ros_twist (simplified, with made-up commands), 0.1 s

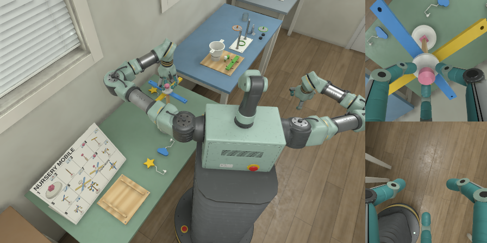R 449 -406 278, 38 -18 -91, -66 -74 -13, 77, tips 0 -46 146, 40 23 146, -41 24 147. L 426 328 360, 1 4 -100, -78 62 2, 37, tips 0 26 146, 23 -13 146, -23 -13 147. Base. Camera -543 187 1298, 61 4 -79, 6 -100 0

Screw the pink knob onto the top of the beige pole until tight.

right_twist: {linear: {x: 0.000, y: 0.000, z: 0.000}, angular: {x: 0.00, y: 0.00, z: 0.00}}
right_gripper: {position: 0.078}
right_thumb: {thumb_x: 0.000, thumb_y: 0.000, thumb_z: 0.000}
right_index: {index_x: 0.000, index_y: 0.000, index_z: 0.000}
right_middle: {middle_x: 0.000, middle_y: 0.000, middle_z: 0.000}
left_twist: {linear: {x: 0.000, y: 0.000, z: 0.000}, angular: {x: 0.00, y: 0.03, z: 0.05}}
left_gripper: {position: 0.037}
left_thumb: {thumb_x: 0.000, thumb_y: 0.000, thumb_z: 0.000}
left_index: {index_x: 0.000, index_y: 0.000, index_z: 0.000}
left_middle: {middle_x: 0.000, middle_y: 0.000, middle_z: 0.000}
cmd_vel: {linear: {x: 0.000, y: 0.000}, angular: {z: 0.00}}
